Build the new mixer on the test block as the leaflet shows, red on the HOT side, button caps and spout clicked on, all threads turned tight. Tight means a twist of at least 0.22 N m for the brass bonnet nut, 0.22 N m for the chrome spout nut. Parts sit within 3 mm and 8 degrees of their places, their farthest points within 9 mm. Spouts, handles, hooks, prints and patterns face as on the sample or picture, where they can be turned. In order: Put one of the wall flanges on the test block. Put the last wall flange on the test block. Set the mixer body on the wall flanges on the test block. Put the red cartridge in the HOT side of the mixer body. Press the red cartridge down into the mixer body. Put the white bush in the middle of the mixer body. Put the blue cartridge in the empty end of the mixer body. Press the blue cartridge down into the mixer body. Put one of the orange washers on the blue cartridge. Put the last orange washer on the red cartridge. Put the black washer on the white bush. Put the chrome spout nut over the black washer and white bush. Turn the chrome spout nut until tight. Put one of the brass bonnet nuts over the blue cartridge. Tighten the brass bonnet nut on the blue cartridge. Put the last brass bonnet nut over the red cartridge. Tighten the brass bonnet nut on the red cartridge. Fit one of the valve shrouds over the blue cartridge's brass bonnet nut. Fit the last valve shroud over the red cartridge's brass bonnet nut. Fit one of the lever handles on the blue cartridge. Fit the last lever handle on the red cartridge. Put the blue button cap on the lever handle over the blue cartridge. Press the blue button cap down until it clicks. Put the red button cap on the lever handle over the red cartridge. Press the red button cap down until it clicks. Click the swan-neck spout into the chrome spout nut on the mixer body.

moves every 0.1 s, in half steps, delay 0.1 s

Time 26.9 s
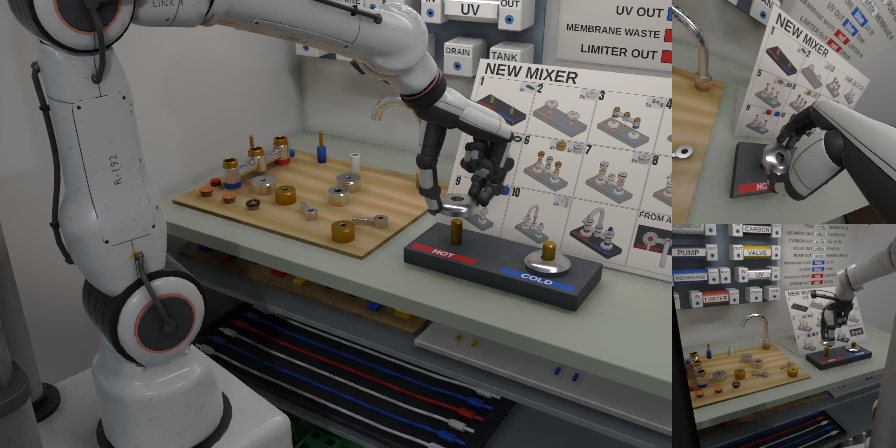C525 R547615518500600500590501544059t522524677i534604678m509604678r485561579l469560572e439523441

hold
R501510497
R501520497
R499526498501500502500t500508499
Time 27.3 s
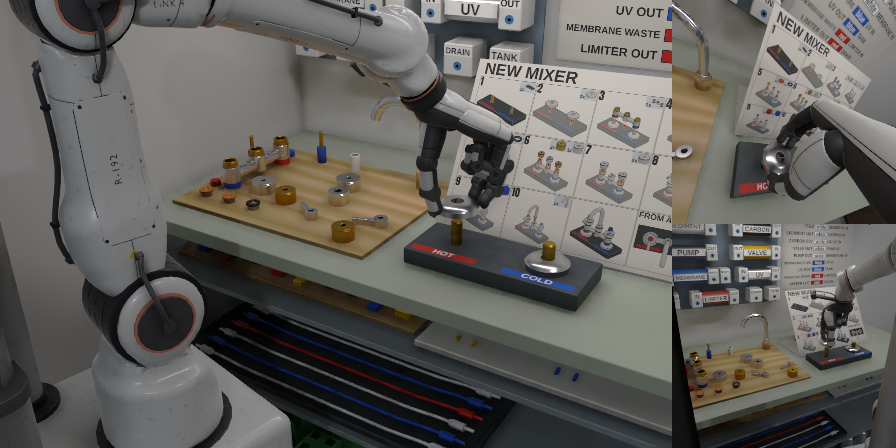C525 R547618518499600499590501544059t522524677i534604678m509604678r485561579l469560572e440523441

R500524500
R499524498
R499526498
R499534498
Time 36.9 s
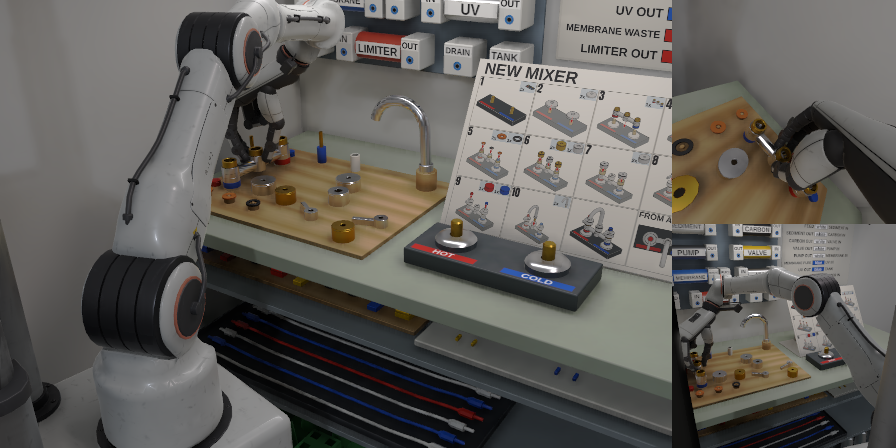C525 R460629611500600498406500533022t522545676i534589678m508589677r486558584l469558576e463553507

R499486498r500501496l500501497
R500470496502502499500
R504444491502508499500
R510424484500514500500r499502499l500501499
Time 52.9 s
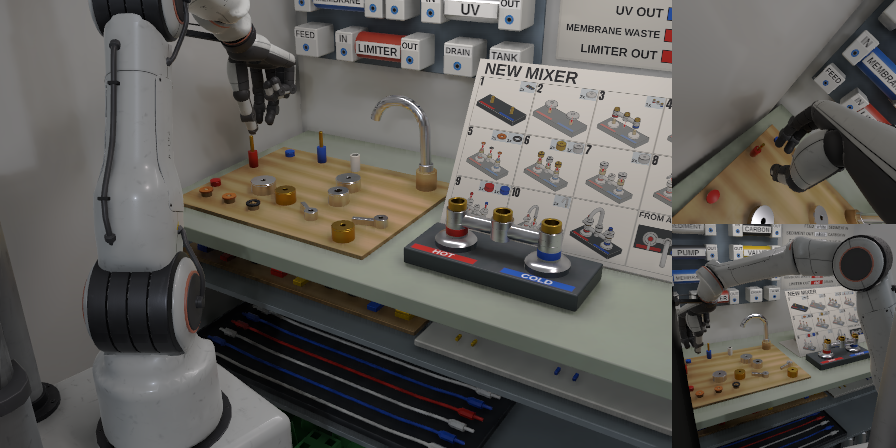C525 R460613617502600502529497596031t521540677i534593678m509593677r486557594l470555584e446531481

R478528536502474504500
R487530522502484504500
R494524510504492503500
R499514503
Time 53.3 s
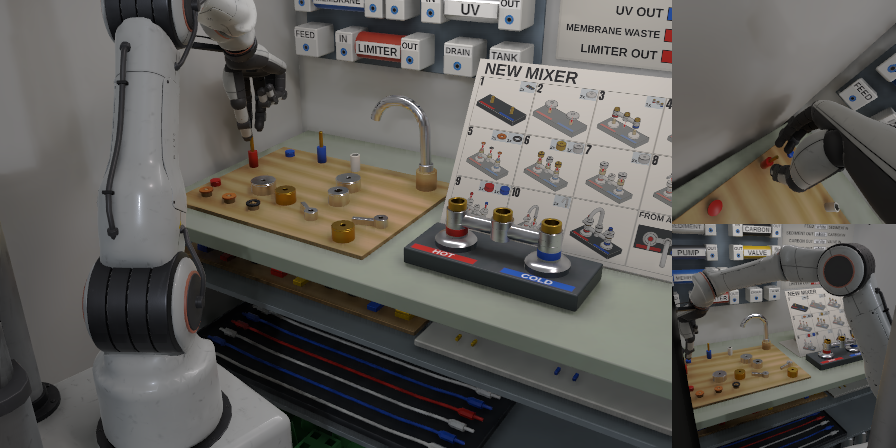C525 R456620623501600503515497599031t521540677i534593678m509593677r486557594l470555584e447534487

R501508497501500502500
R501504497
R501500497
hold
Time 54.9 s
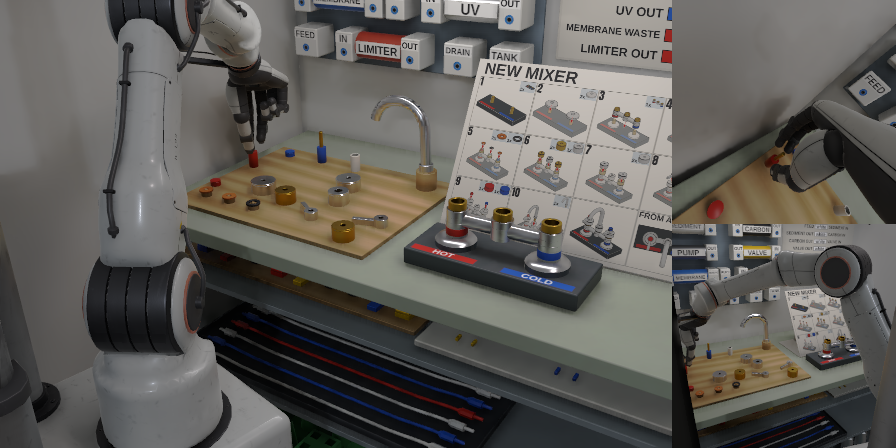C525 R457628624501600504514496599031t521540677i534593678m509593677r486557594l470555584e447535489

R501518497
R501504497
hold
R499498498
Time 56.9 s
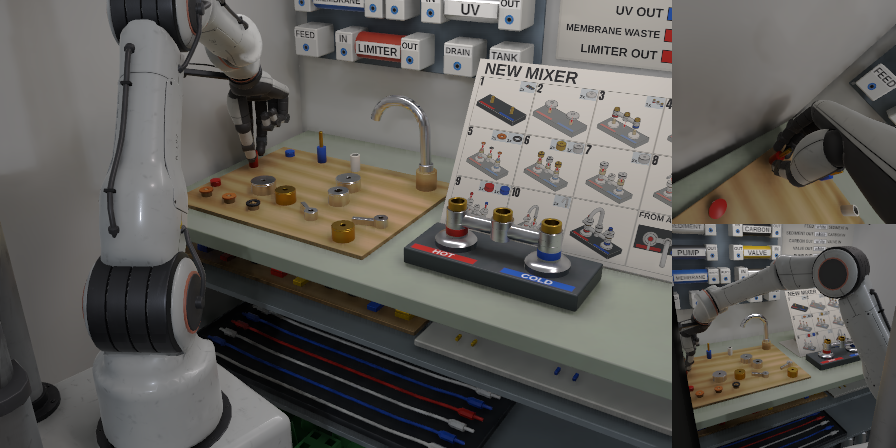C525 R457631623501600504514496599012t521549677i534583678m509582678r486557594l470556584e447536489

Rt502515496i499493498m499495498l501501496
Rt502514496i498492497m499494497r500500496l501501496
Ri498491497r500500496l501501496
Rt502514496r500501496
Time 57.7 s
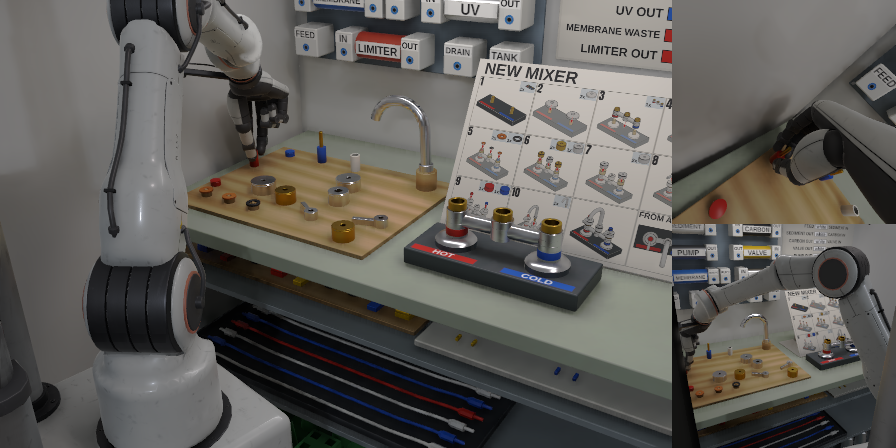C525 R457630624501600504514496599009t521552676i535583678m508581677r486558583l470558575e447535489

R504446494t502515495
R509426487t502516495m500494497r499502498l500501498
R521414474t502517495i497489496
R535412458t503518494i497488496m500493497r499502499
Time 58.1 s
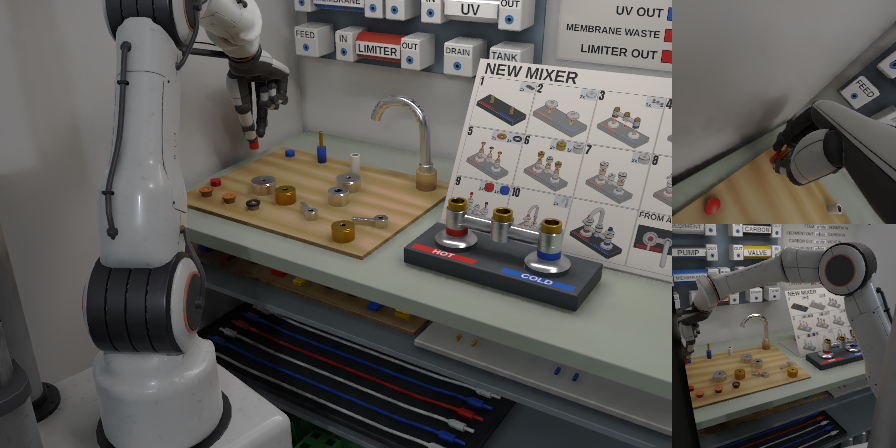C525 R459616621501600504514496599008t521552676i535583679m508581677r486560580l469559573e447532484

R549424442r500502499
R556442429
R562464422
R567478420
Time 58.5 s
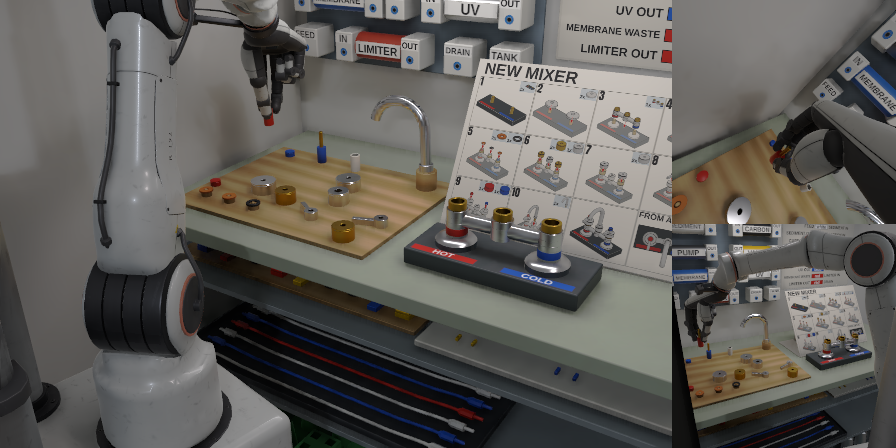C525 R471603607501600505514495599008t521552676i535583679m509580677r486561580l469559572e449527470

R570490416
R570496416500500500500
R572498415
R570498416
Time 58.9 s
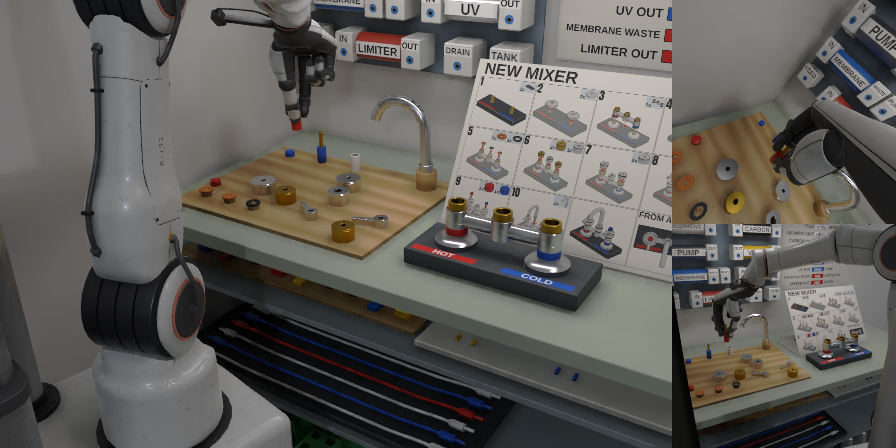C525 R486602589500600506514494599008t521552676i535583679m509580677r486561580l469559572e448524457

R570500416
R570500416
R572500415
R572500415i497487495m500494497
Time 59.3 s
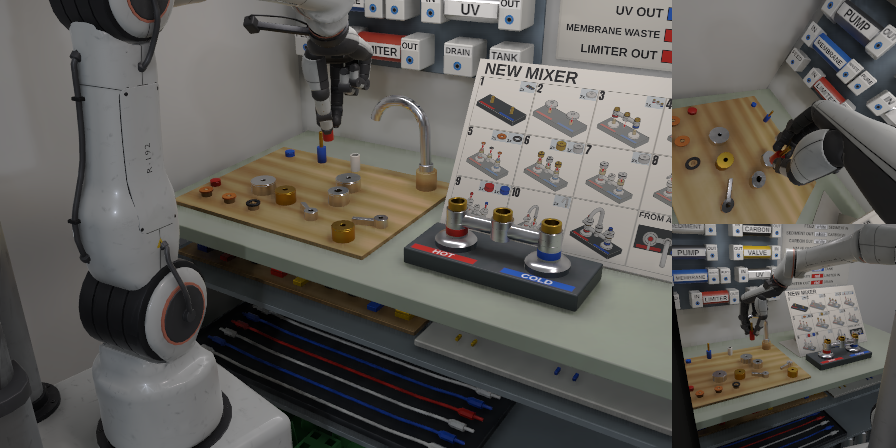C525 R500602571500600506514494599007t521553676i535583679m508579677r486561580l469559572e446523448

R572502415498500501500i496486495m500496499
R570502416
R572502415
R572500415499502498500
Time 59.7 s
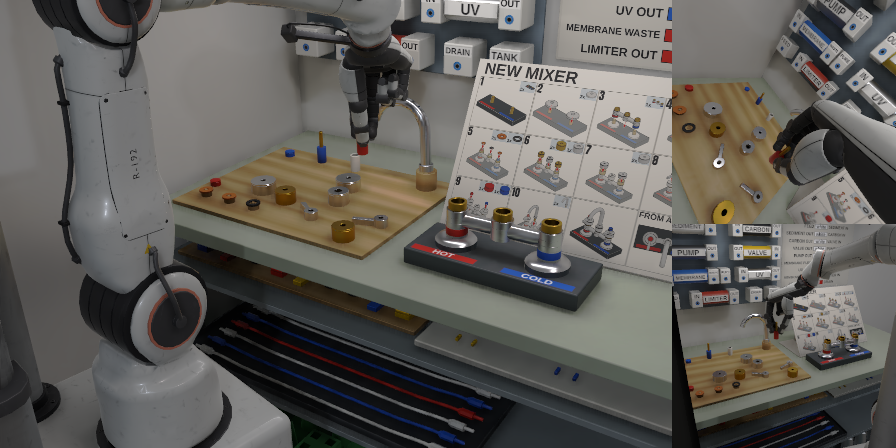C525 R516602553499600507514493599007t521553676i534584679m508578677r486561580l469559572e444523444

R570500416
R570500416498500501500
R571502418
R571502418
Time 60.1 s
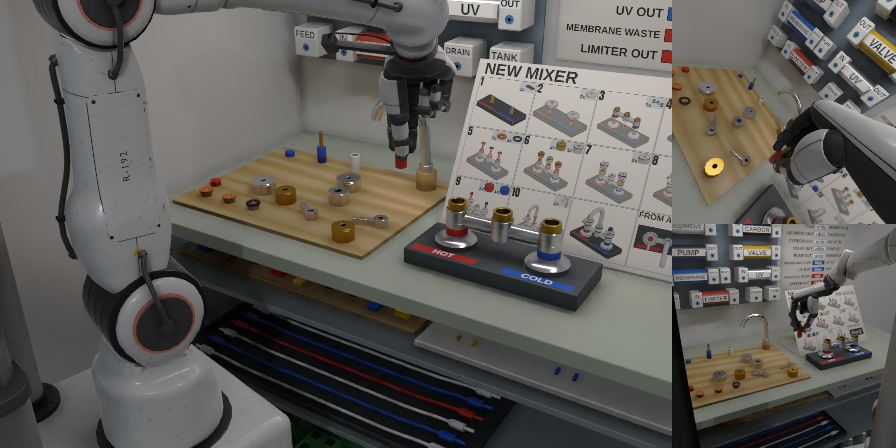C525 R531602535499600508514492599007t521553676i534584679m508578677r486561580l469559572e444523444

R564502426
R556500434m500498499
R547500445
R535502458
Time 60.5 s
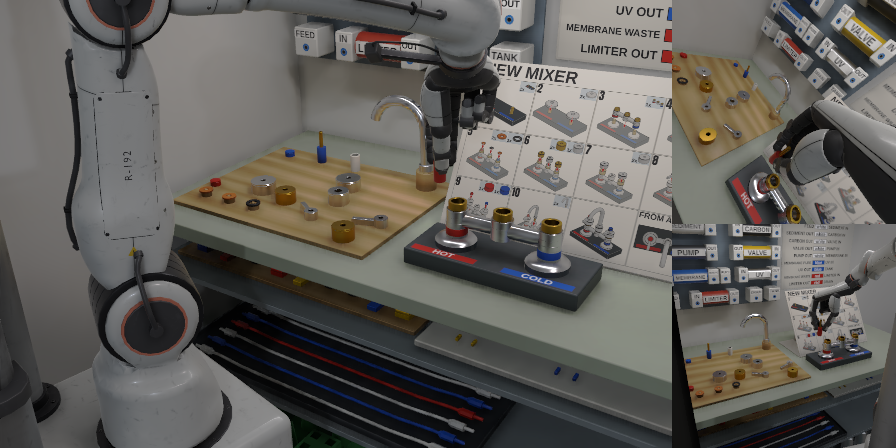C525 R543601521499600508514492599007t520553676i534584679m508578677r486561580l469559572e449523446

R522502473500500500500t503517495i497485494
R513500485
R507500492
R503500496497500499500
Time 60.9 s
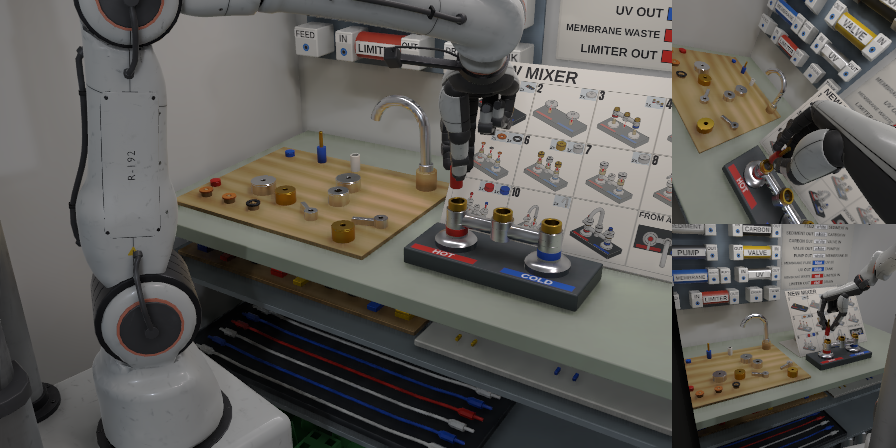C525 R546602517499600508514492599007t520553676i535583678m508579677r486561580l469559572e451523446

hold
R499498498
hold
Rt504516494i496484494
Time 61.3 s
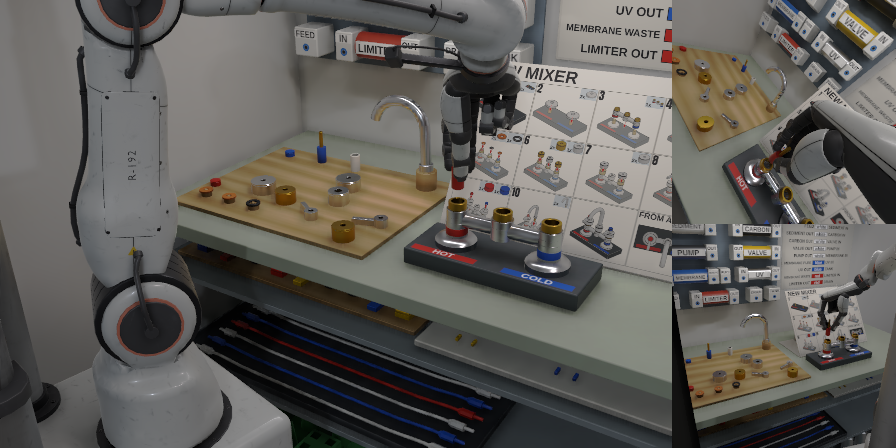C525 R546602517499600507514493599007t520553676i535583678m508579677r486561580l469559572e451523446

hold
hold
R498500501
hold
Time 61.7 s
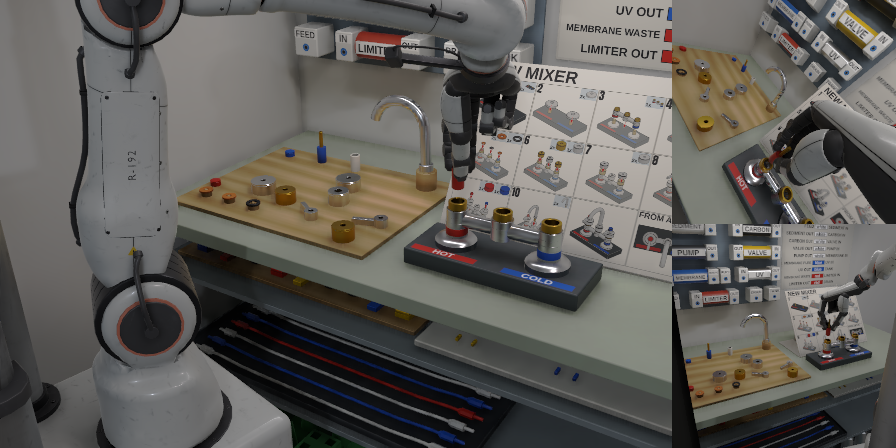C525 R546602517499600507514493599007t520553676i535583678m508579677r486561580l469559572e451523446

hold
hold
R500504500496500500500
R501508502490500503500
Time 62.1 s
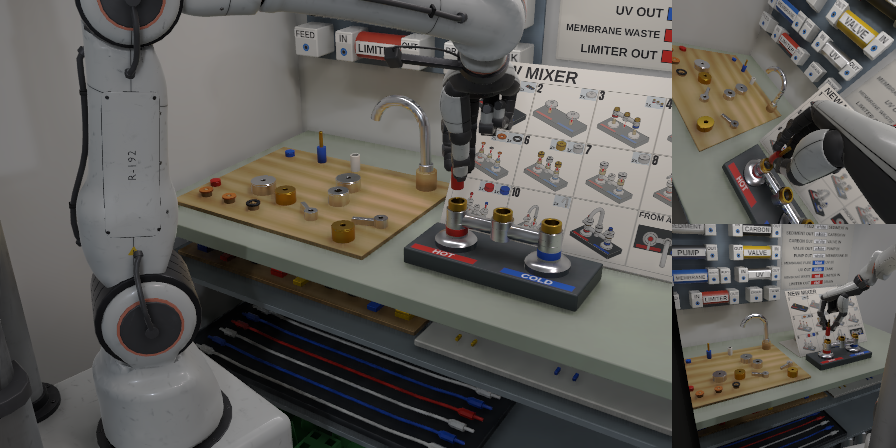C525 R546602517499600506514494599007t520553676i535583678m508579677r486561580l469559572e451523446

R501514506484500504500
R501518506481500503500i496483494m501499500
R500514504486500503500
R501506502492500502500
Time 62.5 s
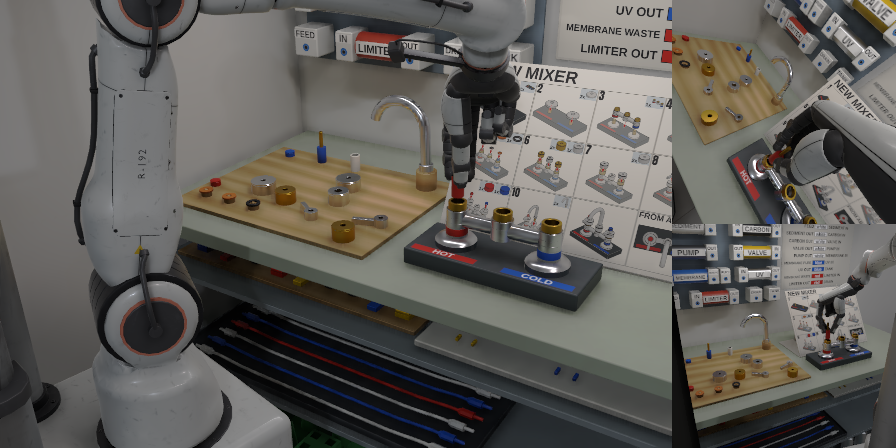C525 R547606518496600494514507599007t520553676i535583679m509579677r486561580l469559572e455524449

R500504500496500500500
R497508499
R498506501
R499502503
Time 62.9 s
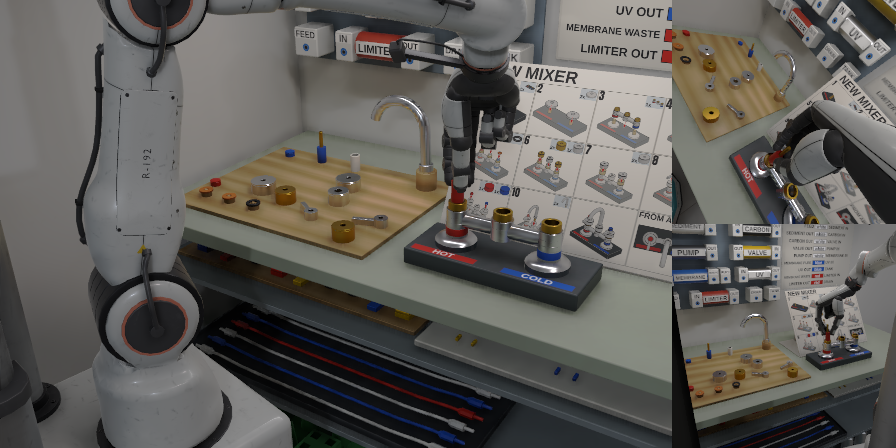C525 R547607518496600492514509599007t520553676i535583679m509579677r486561580l469559572e456524449

R499502503
R499502503
R500504500504500500500
R498506496511500499500
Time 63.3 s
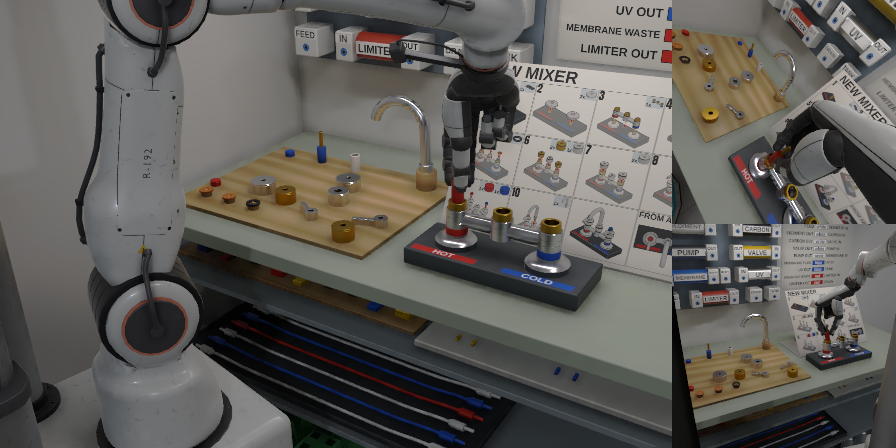C525 R547608519496600493514508599007t520553676i535583679m509579677r486561580l469559572e456524449

R497510490514500497500
R496512488514500497500
R497516490513500498500
R498520492511500499500t505517495i496485494
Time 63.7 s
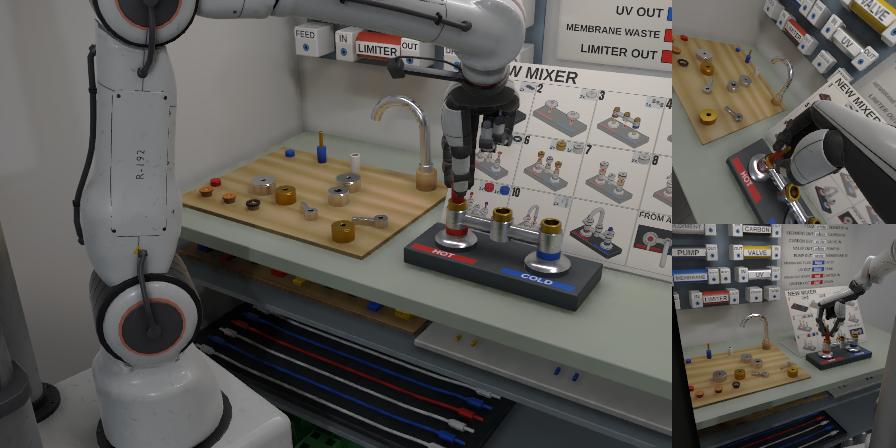C525 R547609518498600503514497599007t520553676i535583679m509579677r486561580l469559572e454523448

R499524494
R498526496
hold
R499510498
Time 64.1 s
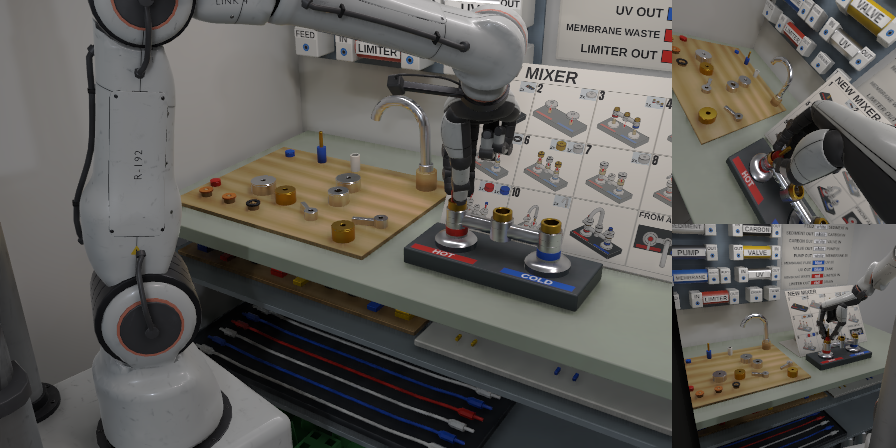C525 R546612517498600506514495599007t521553676i535583678m509579677r486561580l469559572e454523447

hold
R499508498
hold
hold
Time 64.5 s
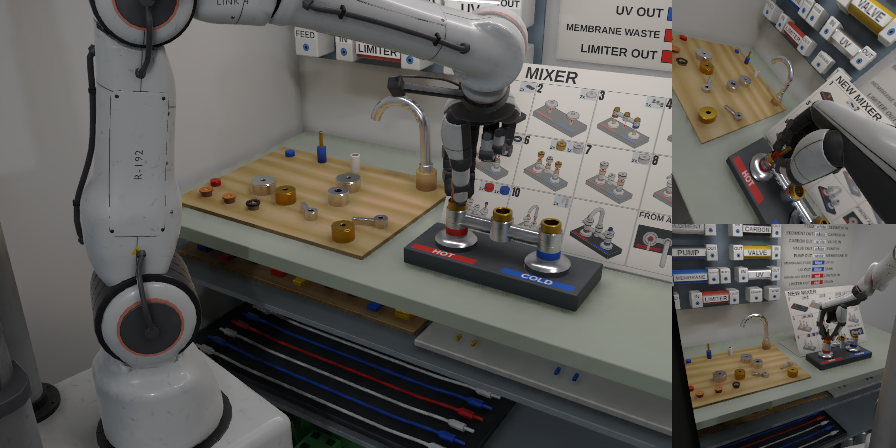C525 R547612517498600505514495599007t521553676i535583678m509579677r486561580l469559572e454523447

hold
Rt503508498i498492498m500500501
Rt500499500i500499500m500499500
Ri500501500m500501500
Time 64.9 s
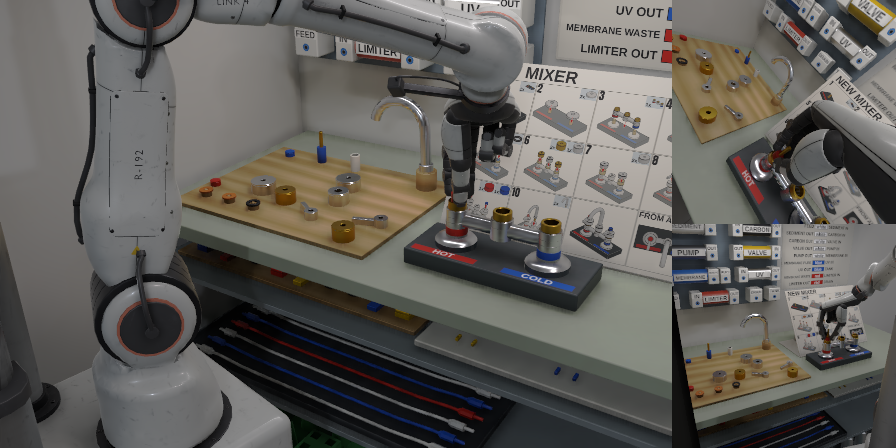C525 R547612517498600505514495599008t521552676i535584679m509579677r486561580l469559572e454524447

Rt500498500i500502500m500502500
Rm500503500
Rt500498500i500502500m500505501
Rt501492500i499507499m500513502r500497504l501498504
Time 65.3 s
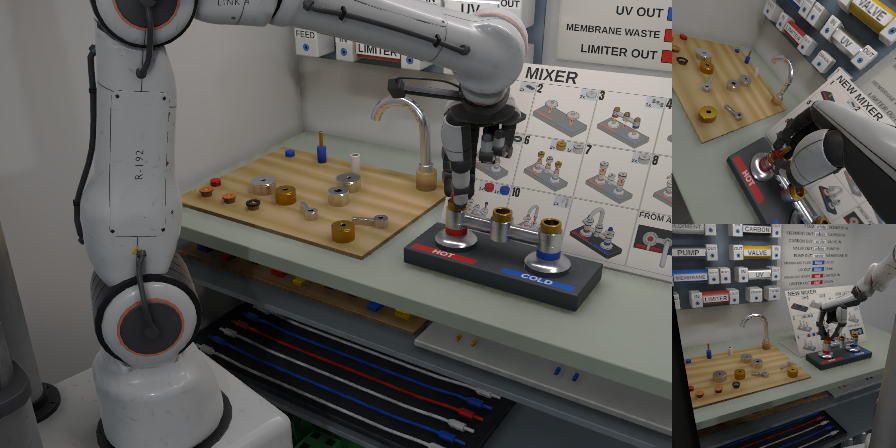C525 R547613517498600505514495599012t521550676i535586679m509579675r486561580l469559572e454524447

R497500499t501490500m501515502r500496505l500498504
R497490499t501494500i499504500m501516503r500497509l501498508
R500476500t500498500i499500500m500506501r500500506l501498506
R502456499m500499500r500500504l501500505
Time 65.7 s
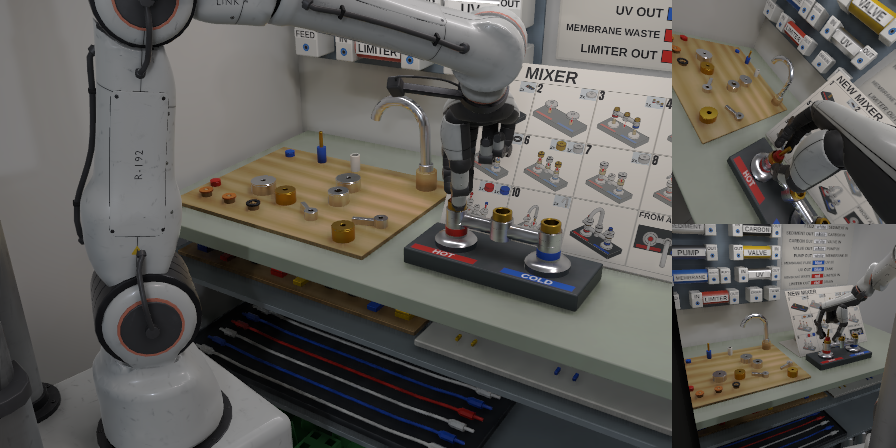C525 R546611517498600505514495599031t521541676i534592678m509596678r486557588l469556580e454523447

R499442498m500496500r500500503l500500502
R498442501r500500503l500500503
R499454507m500498500r500500503
R501474520499500498500r500500503
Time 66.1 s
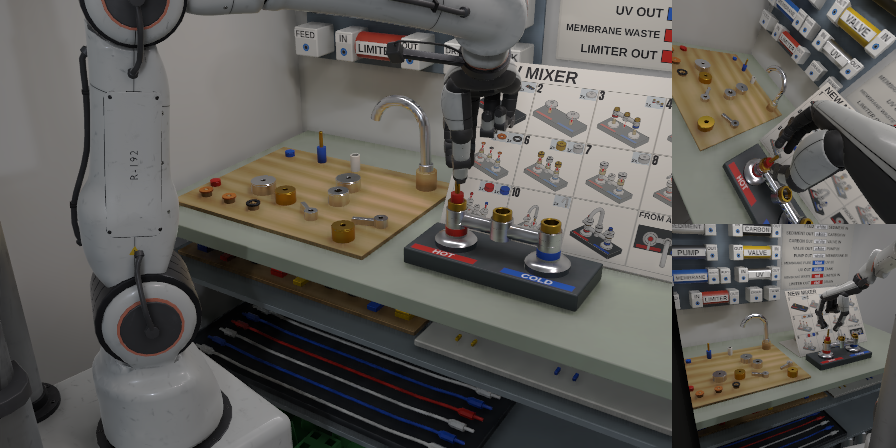C525 R546599518498600505514495599029t521541676i534591678m509592678r486558592l469556583e452523447

R502490530l501500501
R500500527499500498500
R500500518499500498500
hold
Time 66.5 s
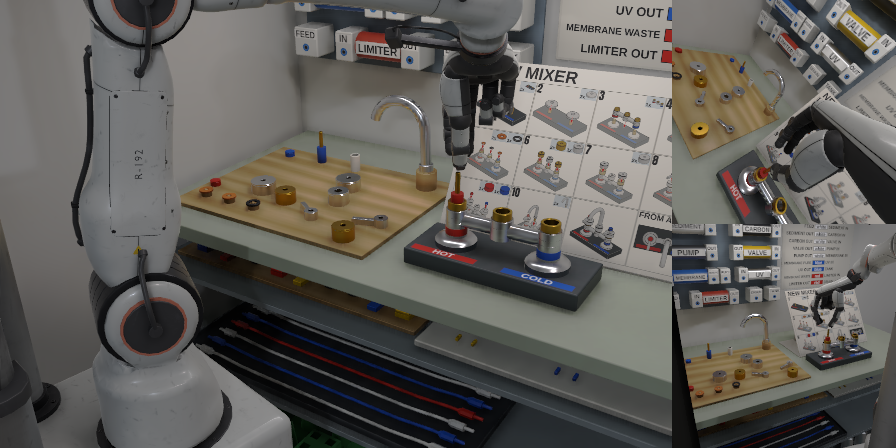C525 R547598523500600504514496599029t521541676i534591678m509591678r486557594l470556584e453523448

R499500503
hold
hold
hold
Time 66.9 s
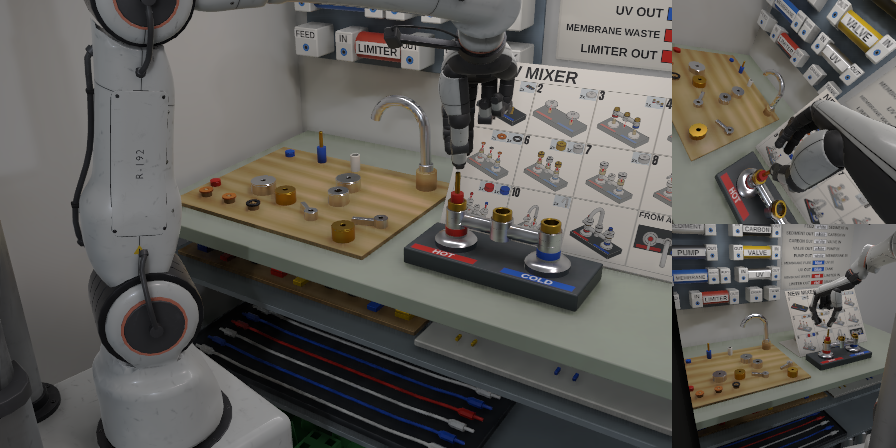C525 R547598524500600504514496599029t521541676i534591678m509591678r486557594l470556584e453523448

R499506498
R499512498
R499514498
R499514498
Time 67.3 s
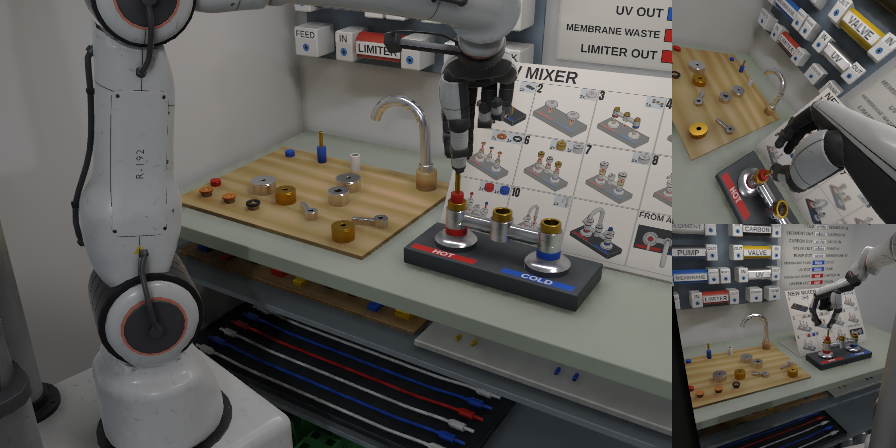C525 R547601524500600504514496599029t521541676i534591678m509591678r486557594l470556584e453523448

R499516498
R499524498
R500526500
R500528500t501497502
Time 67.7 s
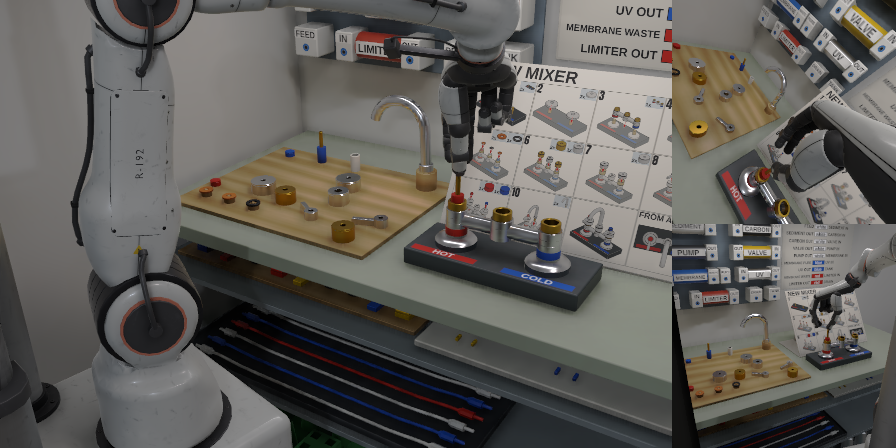C525 R547602524500600504514496599026t521544675i534591678m509591678r486557594l470556584e454523448

hold
R500528500501500502500t500496502
Rt500494502
hold
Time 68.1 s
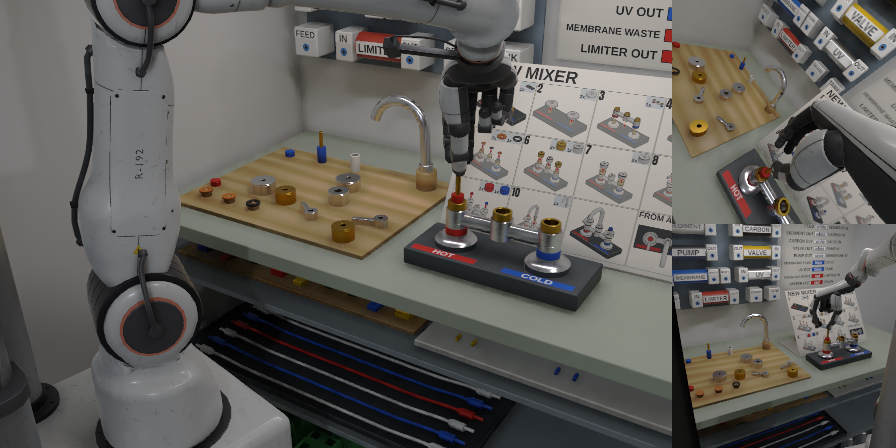C525 R547602523500600503515497599025t521545676i534591678m509591678r486557594l470556584e454523448

R498522501t500493502
R498514501t500492502
R498502501
R500490500t501492502
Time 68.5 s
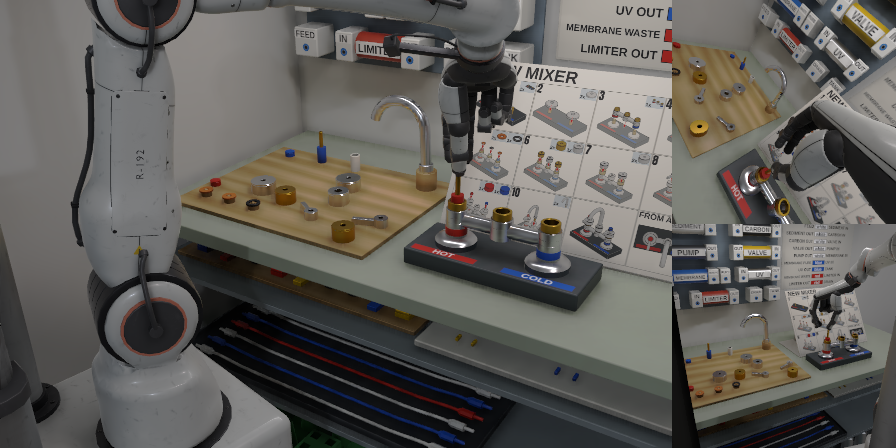C525 R547602524500600503515497599028t521542677i534591678m509591678r486557594l470556584e454524448

R500486500
R499486498t500499500
R499492498t500504499
R499496498t500505499
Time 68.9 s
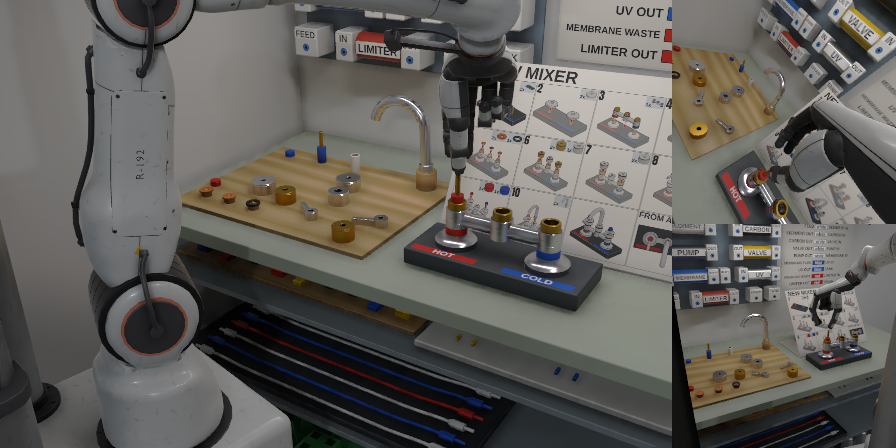C525 R547599524500600504515496599032t522538678i534591678m509591678r486557594l470556584e453523448

hold
R499498498
hold
hold
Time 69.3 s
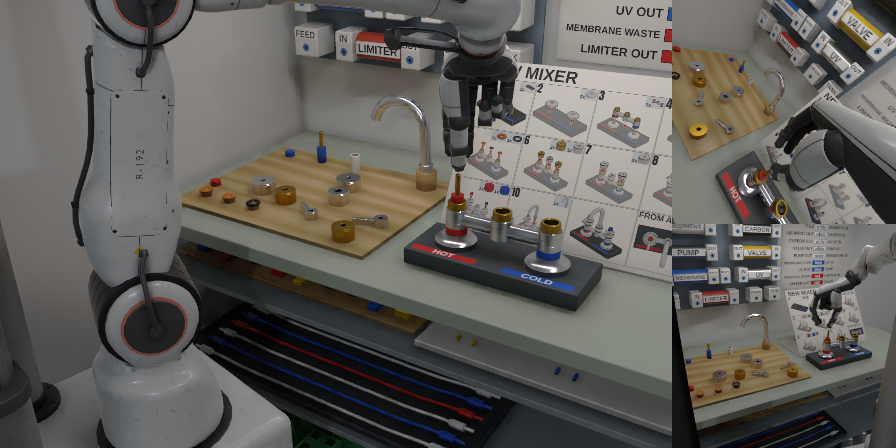C525 R547599524500600504515496599029t522541677i534591678m509591678r486557594l470556584e453523448

R500492500
R498486501t499499500i500502500m500502500
R490488512
R479494526500498500500
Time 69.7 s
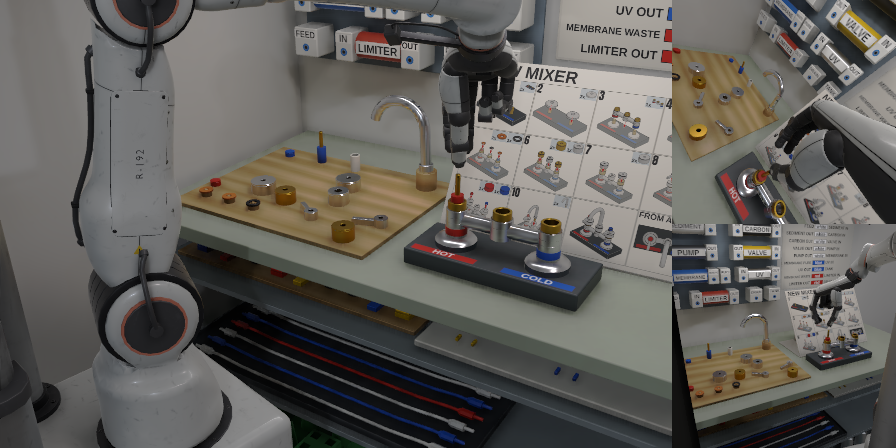C525 R546597525499600504515496599031t521541677i534593678m509593678r486557594l470556584e453523448

R464498549500494500500
R452500569500492500500
R445500581500492500500
R443498587502492499500
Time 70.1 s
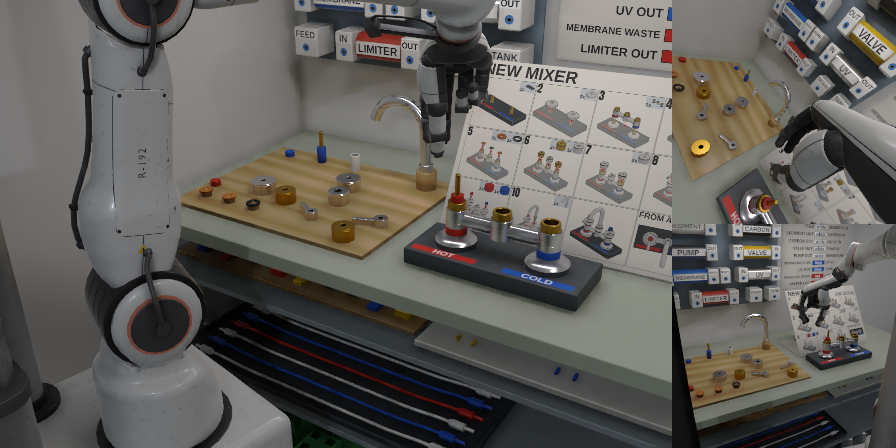C525 R537597539499600503510497600032t521540677i534593678m509593678r486557594l470556584e452523449

R443498591502492499500
R444498593502492499500
R447498596503492501500
R450498597503492501500
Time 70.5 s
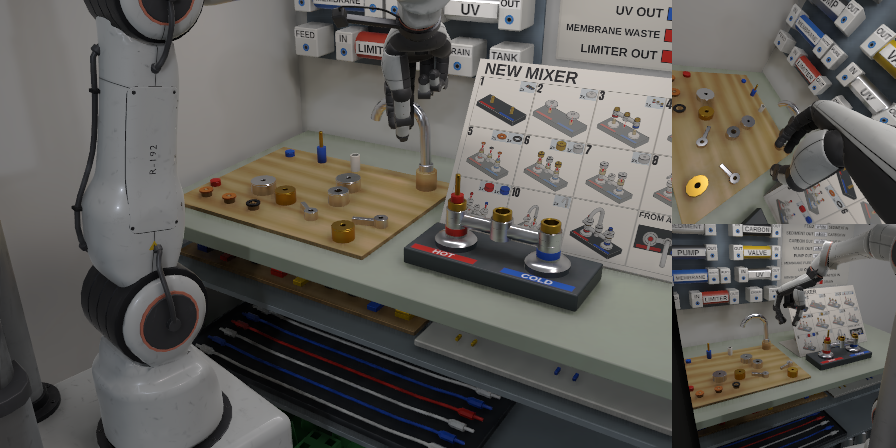C525 R525597560499600502503498600032t521540677i534593678m509593678r486557594l470556584e455524454

R454500597503492501500
R460498598504492500500
R465498600504492500500
R469500603504492498500
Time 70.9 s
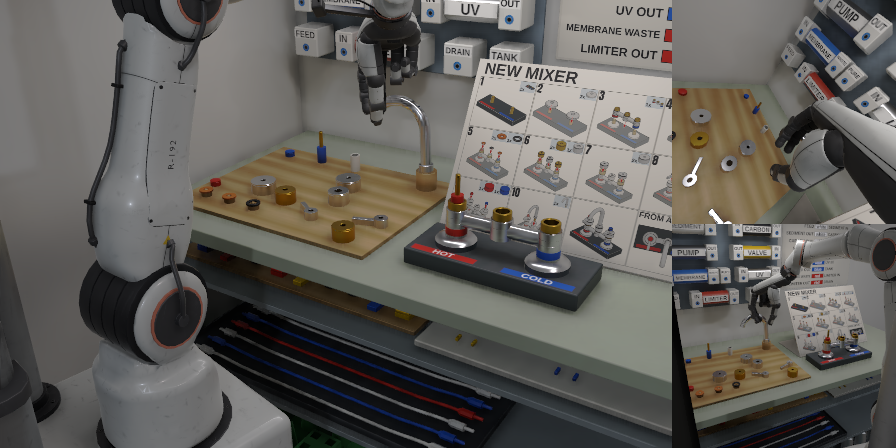C525 R516597582499600502497498600032t521540677i534593678m509593678r486557594l470556584e460527466

R476508604504492498500
R479520600503492501500
R482542589503492501500
R486562574504494500500
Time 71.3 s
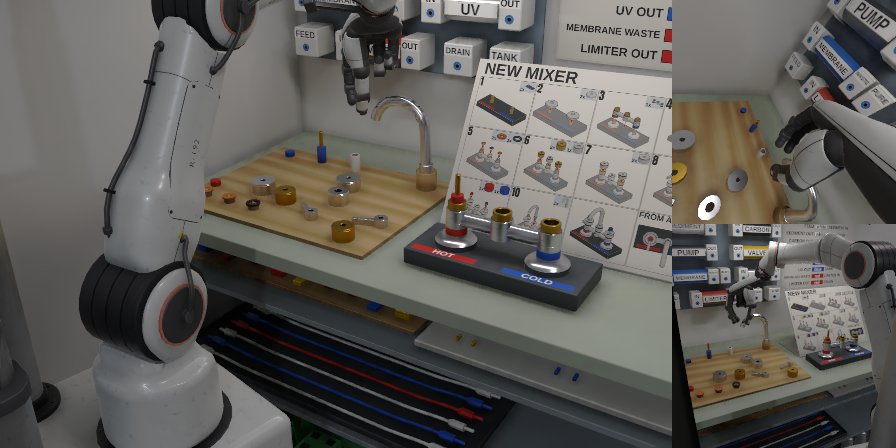C525 R511602604499600501491499600032t521540677i534593678m509593678r486557594l470556584e466535482

R490576552504496500500
R495578530
R500566513
R502552504
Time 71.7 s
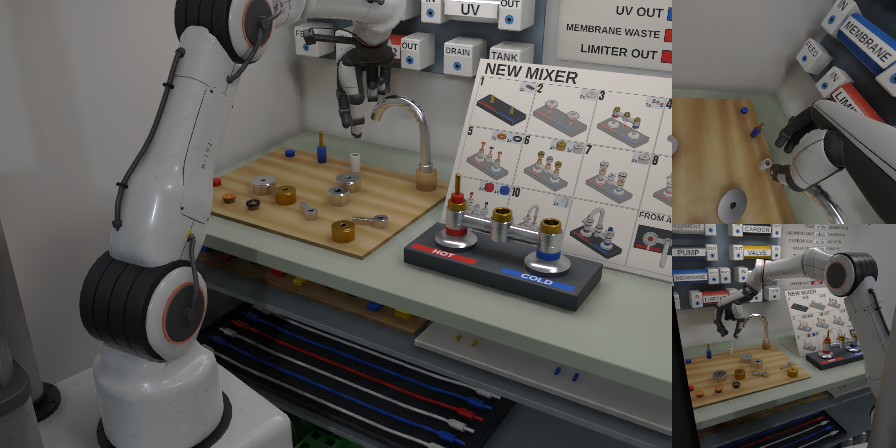C525 R509619612499600502489498599032t521540677i534593678m509593678r486557594l470556584e469540489

R502534499
R501518497
R503506496
hold
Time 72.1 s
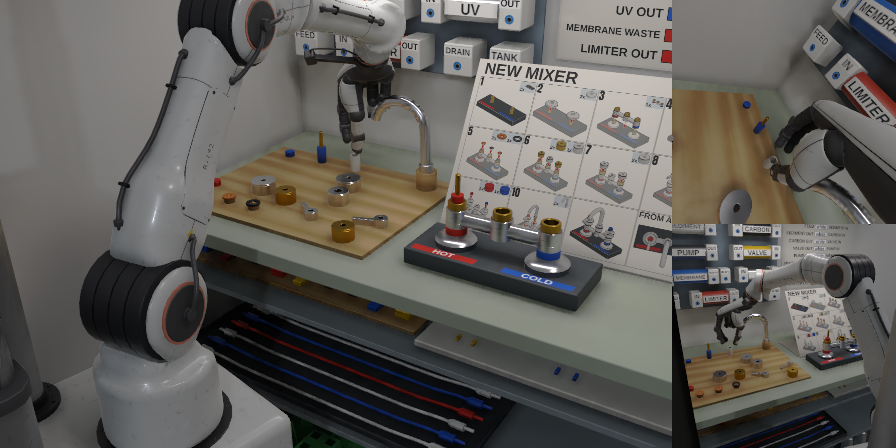C525 R509624613499600503489497599032t521540677i534593678m509593678r486557594l470556584e469540490

R501500497
hold
hold
hold
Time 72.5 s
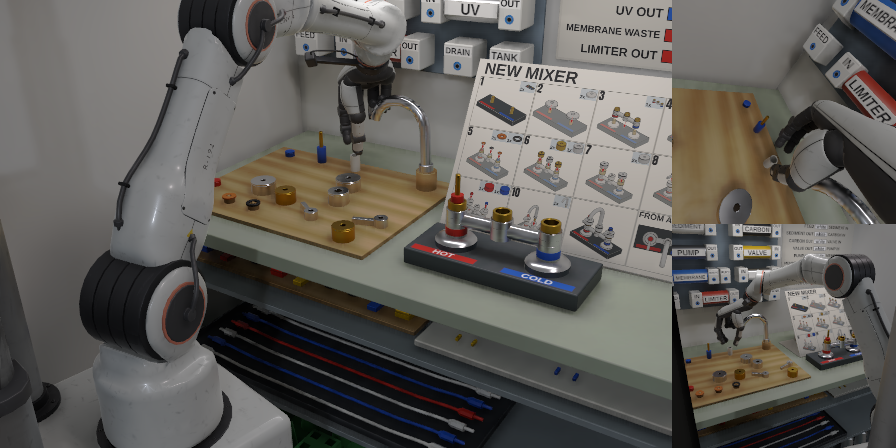C525 R510624613499600503489497599032t521540677i534593678m509593678r486557594l470556584e469540490

hold
hold
R500496496
hold
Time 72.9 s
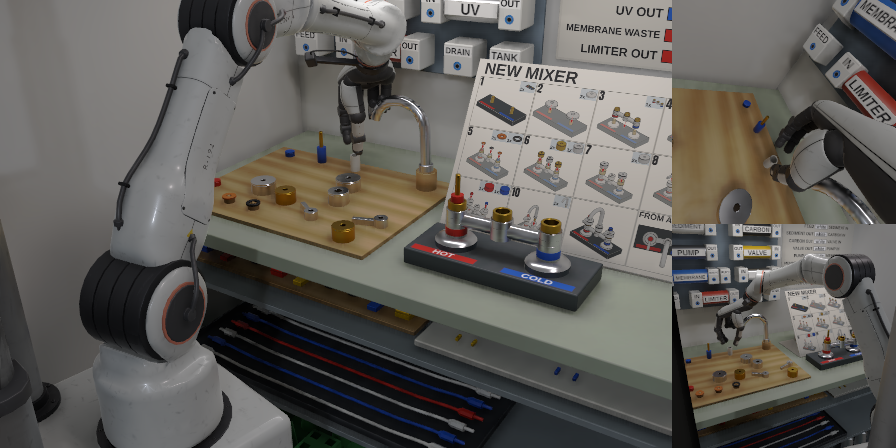C525 R510624612499600503489497599032t521540677i534593678m509593678r486557594l470556584e469540490

R500496496
hold
hold
R501506497
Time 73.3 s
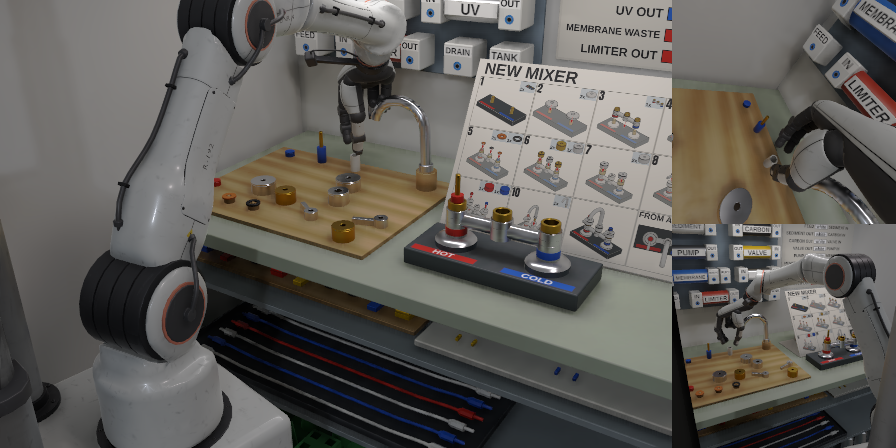C525 R510624612499600503489497599032t521540677i534593678m509593678r486557594l470556584e469540490

R499514498
R499524498
R499526498
R500520496
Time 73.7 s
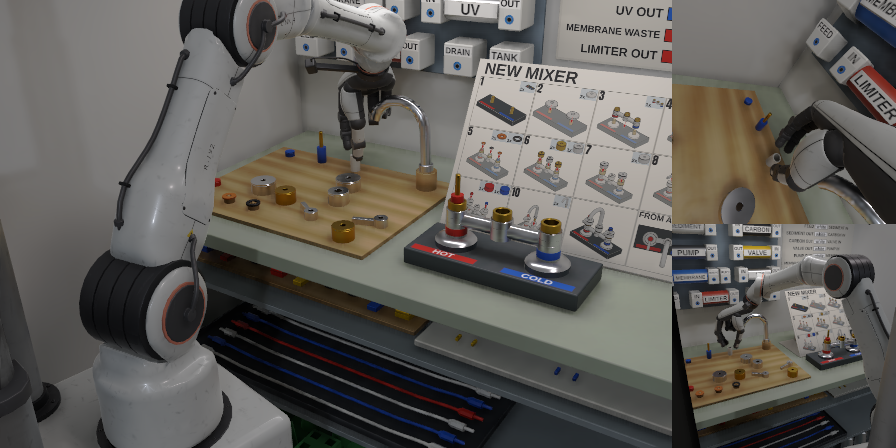C525 R509629612499600503489497599032t521540677i534593678m509593678r486557594l470556584e469541491

R500510496
R501502497502498499500
R499500498
R499500498
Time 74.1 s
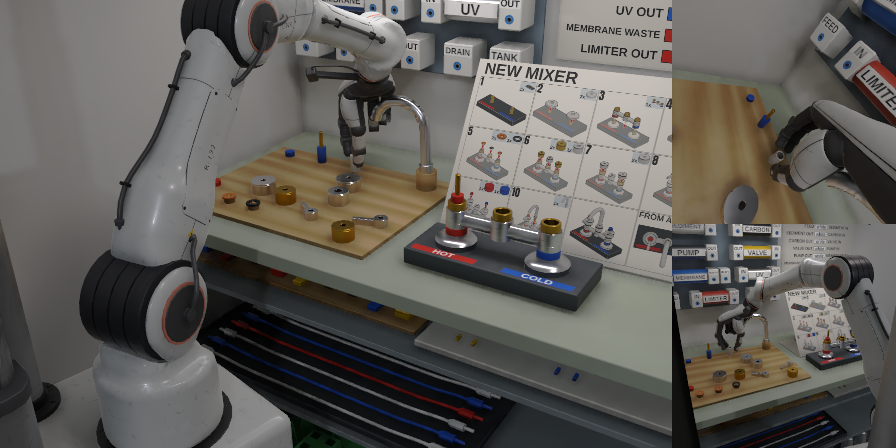C525 R510631612499600503488496599032t521540677i534593678m509593678r486557594l470556584e470541491

hold
hold
hold
Rt500507500i500495500m500495500
